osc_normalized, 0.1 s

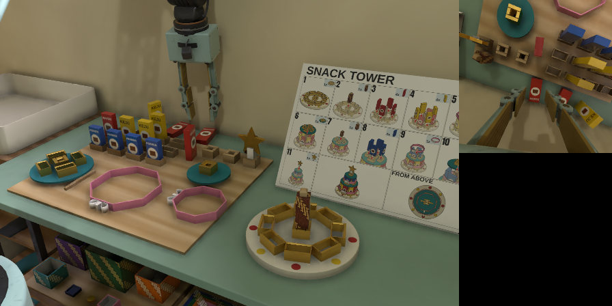R 831 73 98, 12 3 -99, -21 98 0, 55. Camera -140 -580 551, 77 45 -45, 49 -87 -4

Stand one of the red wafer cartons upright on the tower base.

[-0.001, 0.000, -0.055, 0.000, 0.000, 0.000, 0.37]
